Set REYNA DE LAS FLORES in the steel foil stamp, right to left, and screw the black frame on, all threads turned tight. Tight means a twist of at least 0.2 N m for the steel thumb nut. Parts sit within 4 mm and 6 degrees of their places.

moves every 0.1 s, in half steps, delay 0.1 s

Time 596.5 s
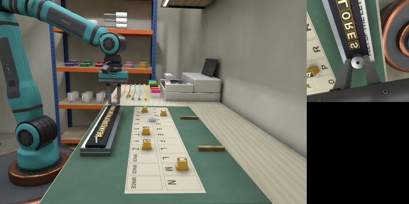C513 R462554472500600500400500505024

R497500501500650500500
R497500501500650500500
R497500501501650498500
R497500501500650500500
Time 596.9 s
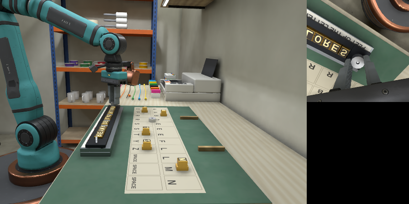C513 R462554472500600500442500581024

R497500501500650500500
R497500501500650500500
R497500501498650499500
R497500501500650500500
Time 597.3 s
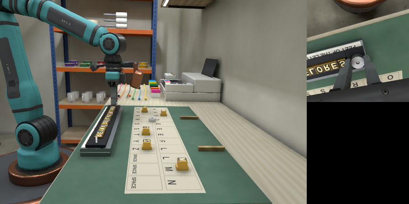C513 R462554472500600500508500600024

R497500501500650500500
R497500501500650500500
R497500501500650500500
R497500501500650500500
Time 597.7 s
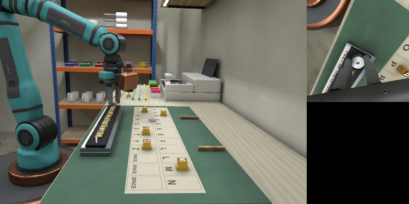C513 R462554472500600500584500555024

R497500501500648500500
R497500501500648500500
R497500501500648500500
R497500501500650500500
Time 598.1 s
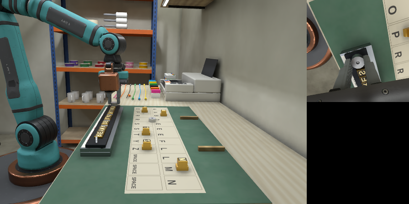C513 R462554472500600500599500488024

R497500501500650500500
R497500501500648500500
R497500501500648500500
R497500501500648500500
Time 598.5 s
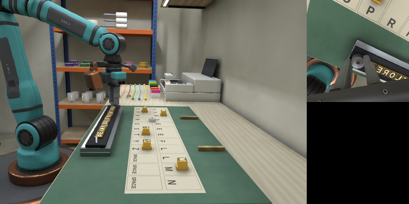C513 R462554472500600500560500420024

R497500501500628500500
R497500501500586500500
R497500501500544500500
hold
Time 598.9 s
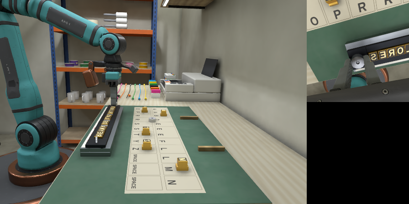C513 R462554472500600500498500400024

hold
hold
hold
R497498501
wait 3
R497498501500500500510
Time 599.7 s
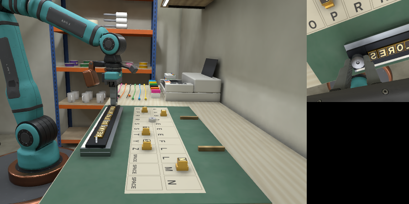C513 R462554472500600500495500400024

hold
hold
R500498500
R500498500500486500500
R500498500500446500500
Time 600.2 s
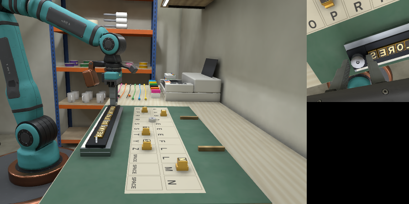C513 R462554472500600500495500400034

R497500501500402500500
R497500501500372500500
R497500501500358500500
R499498502500354500500
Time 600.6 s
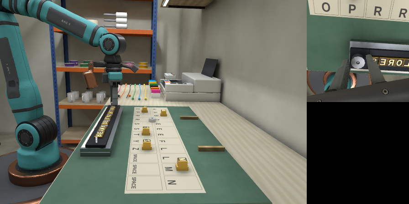C513 R462554472500600500552500414034

R499498502500352500500
R499498502500350500500
R498498499500350500500
R498498499500352500500
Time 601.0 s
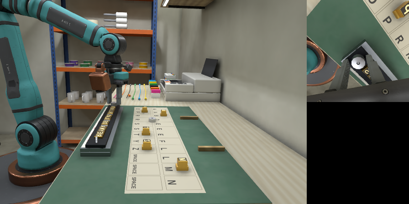C513 R462554472500600500595500468034

R498498499500352500500
R497498501500352500500
R499498502501352498500
R499498502501352498500
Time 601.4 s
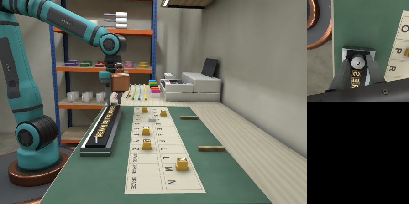C513 R462554472499600500583501555034

R500498500501352498500
R498498499500352500500
R498498499500352500500
R497498501500352500500
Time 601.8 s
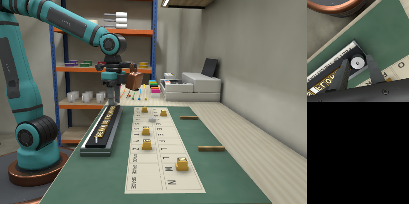C513 R462554472500600500518500598034

R497498501500350500500
R497498501500350500500
R498498499500350500500
R500498500500352500500
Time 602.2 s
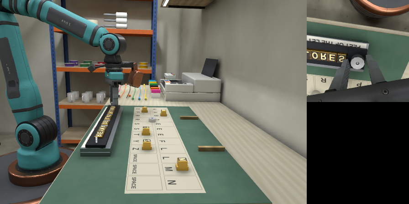C513 R462554472500600499441500581034

R500498500500352500500
R499498502500352500500
R497498501502352501500
R497498501502352501500
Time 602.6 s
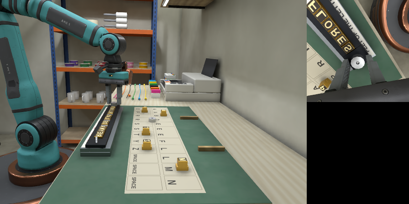C513 R462554472500600500401500514034

R498498499500352500500
R498498499500356500500
R498498499500392500500
R499498502499436502500
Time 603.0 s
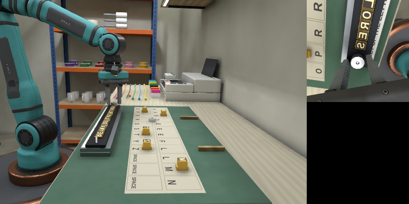C513 R462554472500600500419500442034

R499498502
hold
R497498501500498500500
hold
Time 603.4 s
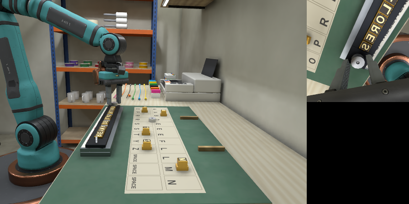C513 R462554472500600500426500432034

hold
R500498500500500500482
hold
hold
hold
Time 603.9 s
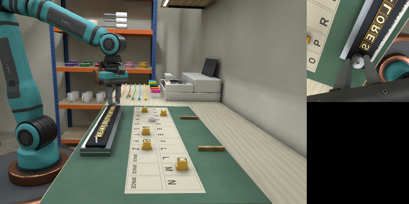C513 R462554472500600500426500432024

R498498499500506500500
R498498499500540500500
R498498499500584500500
R498498499500622500500
R498498499498640499500
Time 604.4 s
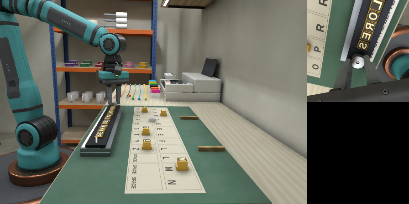C513 R462554472500600500408500460024

R498498499498646499500
R498498499498648499500
R498498499498650499500
R498498499498650499500
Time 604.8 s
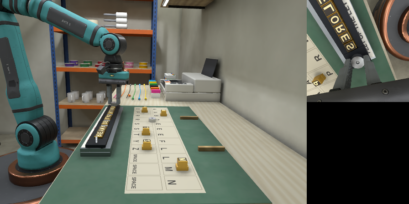C513 R462554472500600500407500537024

R497498501498650499500
R496498500498650499500
R496498500498650499500
R496498500498650499500
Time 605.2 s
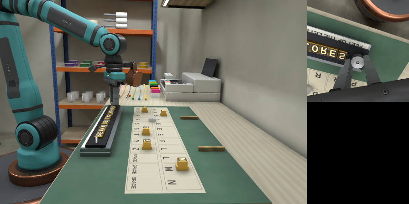C513 R463554472500600500453500589024

R496498500500650500500
R496498500500650500500
R496498500500650500500
R496498502500650500500
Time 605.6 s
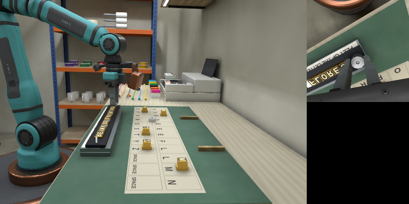C513 R463554472500600500541500591024

R496498502500650500500
R496498502500650500500
R496498502500650500500
R496498502500650500500
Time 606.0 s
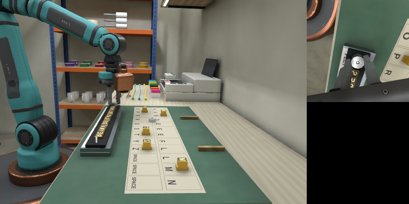C513 R462554472500600500594500534024

R496498502500650500500
R496498502500650500500
R498498503500650500500
R498498503500650500500
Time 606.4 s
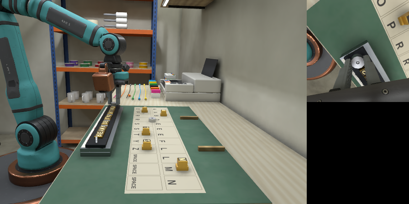C513 R462554472500600499589500455024

R499498502501650498500
R499496502501650498500
R499496502501648498500
R499496502501620498500
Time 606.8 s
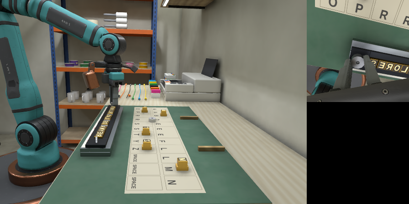C513 R462554472500600500539500408024

R499496502500576500500
hold
R499496502500514500500
hold
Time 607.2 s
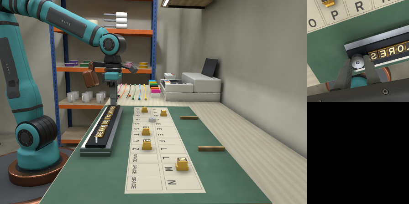C513 R462554472500600500497500400024

hold
hold
R499496502500498500510
hold
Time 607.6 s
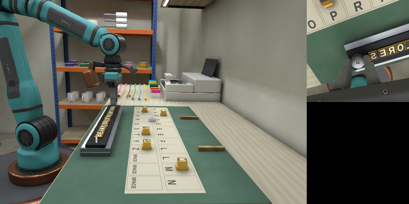C513 R462554472500600500495500400030

hold
hold
hold
R498498499500472500500
R498498499500430500500
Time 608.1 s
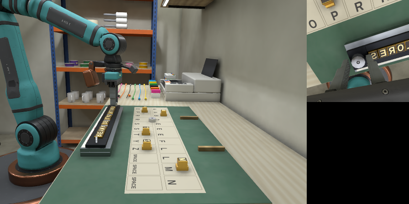C513 R462554472500600500498500400034

R498498499500388500500
R499498502500364500500
R499498502500356500500
R499498502500352500500
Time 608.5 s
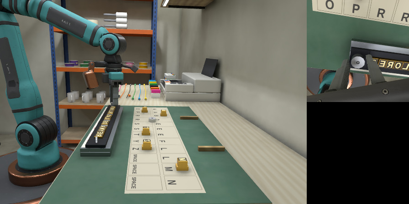C513 R462554472500600500559500419034

R498498499500352500500
R498498499500352500500
R497498501500352500500
R497498501500352500500
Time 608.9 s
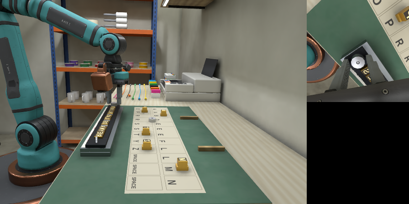C513 R462554472500600500597500476034

R497498501500350500500
R498498499500352500500
R500498500500352500500
R500498500500352500500
